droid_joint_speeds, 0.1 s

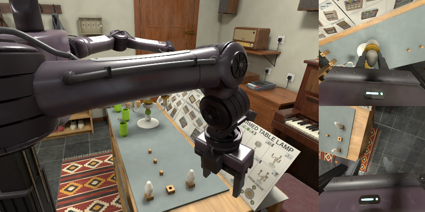R joints 120 64 -117 94 -76 13 88, 530 -360 370, 18 11 -98, 53 -85 0, 68. L joints 98 45 -117 45 -79 17 76, 573 491 277, -2 3 -100, -24 -97 -2, 33. Torso joints 880. Base. Camera 325 -672 714, 16 90 -41, 99 -17 1

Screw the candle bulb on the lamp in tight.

[0.00, 0.00, 0.00, 0.00, 0.00, 0.00, 0.00, 0.38, 0.00, 0.00, -0.03, 0.00, 0.03, 0.02, -0.17, 1.00, 0.000, 0.000, 0.000, 0.00]
